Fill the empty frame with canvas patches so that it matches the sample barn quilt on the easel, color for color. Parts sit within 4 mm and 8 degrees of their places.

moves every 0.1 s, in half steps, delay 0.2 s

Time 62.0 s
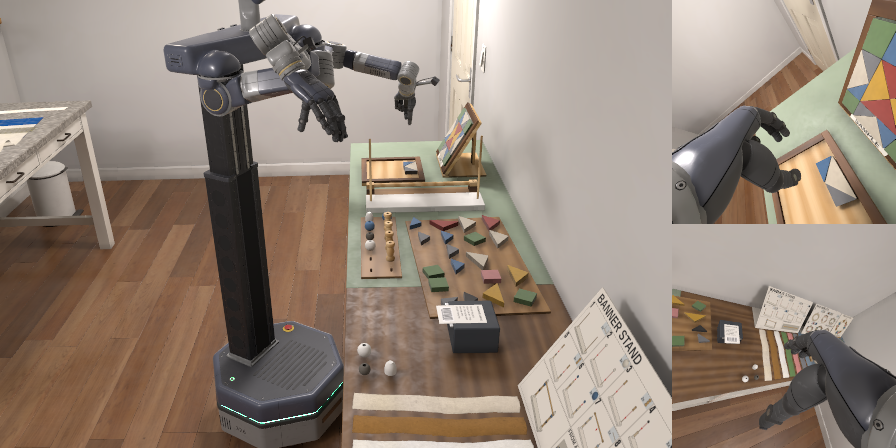C528 R488624592503600498580497440096t515488623i521606624m504606625r487607622l472604602e483610669 L566700852500600501490501401050t515486625i523421625m507421625r490460566l478461559e491638855

L568468459500552500500e534476490
L573486454500552500500e538492488
L574500452498550499500e539504486
L573510454498550499500e540506484
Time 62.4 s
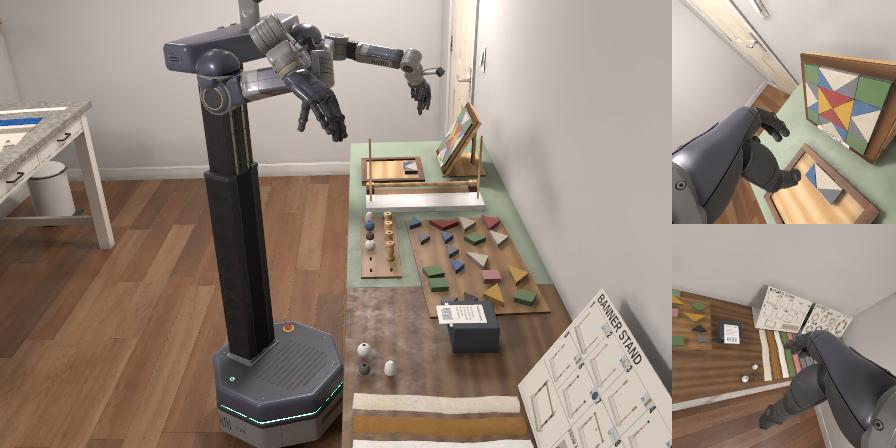C528 R488624591503600498580497440096t515488623i521606624m504606625r487607622l472604602e484609669 L581693843500600501452500413050t515486625i523421625m507421625r490460566l478461559e497633854

L569516452501550498500e538510483
L564520445501550498500e536514482
L556524439498550499500e534516482
L546526432498550499500
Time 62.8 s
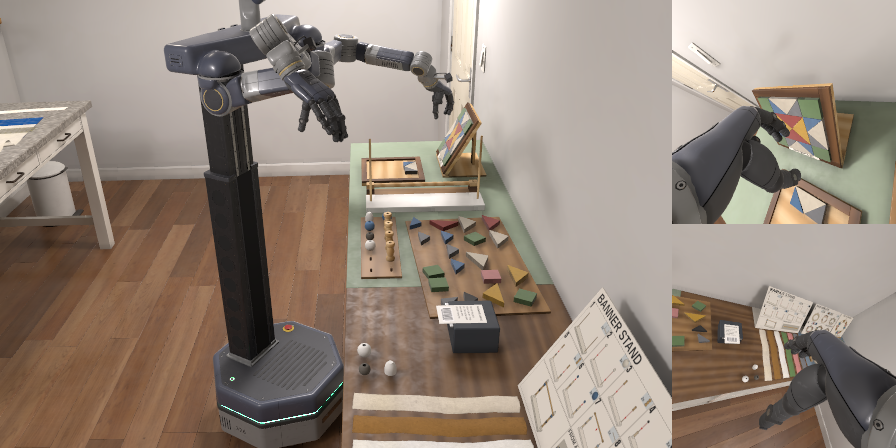C528 R488624592503600498580497440096t515488623i521606624m504606625r487607622l472604602e483610669 L597696832499600501422500438050t515486625i523421625m507421625r490460566l478461559e506634850

L532528424499550497500
L517530419499550497500
L500530417500550500500e515518488
L485530416500550500500e508512493
